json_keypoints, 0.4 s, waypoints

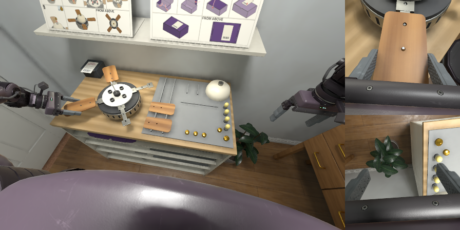R 434 -357 1092, 0 0 -100, 0 100 0, 110. L 439 572 938, 41 -58 -70, -82 -57 0, 78. Base. Head 10 57. Camera 124 14 1496, 53 10 -84, 18 -98 0
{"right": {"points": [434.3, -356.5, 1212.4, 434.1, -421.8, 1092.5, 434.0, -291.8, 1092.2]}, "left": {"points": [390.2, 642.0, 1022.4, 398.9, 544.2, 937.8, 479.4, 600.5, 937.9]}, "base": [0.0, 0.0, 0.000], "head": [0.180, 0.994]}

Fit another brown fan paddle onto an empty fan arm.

{"right": {"points": [434.1, -356.6, 1212.4, 434.0, -421.9, 1092.5, 433.9, -291.9, 1092.3]}, "left": {"points": [390.8, 641.9, 1018.9, 403.6, 546.9, 934.3, 475.9, 597.5, 934.5]}, "base": [-0.1, 0.0, 0.000]}
